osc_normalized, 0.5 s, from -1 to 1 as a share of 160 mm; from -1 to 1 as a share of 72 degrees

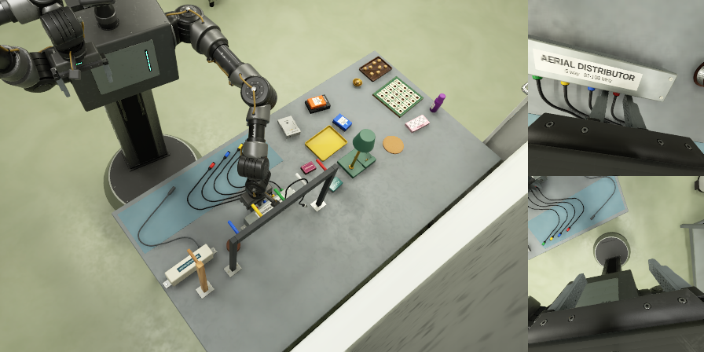R 288 -134 523, 0 0 -100, 0 -100 0, 110. L 641 235 30, 0 0 -100, 17 -98 0, 27. Camera 1182 -141 1477, -39 28 -88, 48 87 7

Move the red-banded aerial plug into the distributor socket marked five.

[0.000, 0.000, 0.000, 0.000, 0.000, 0.000, -1.00, 0.001, 0.000, -0.041, 0.000, 0.000, 0.000, 1.00]
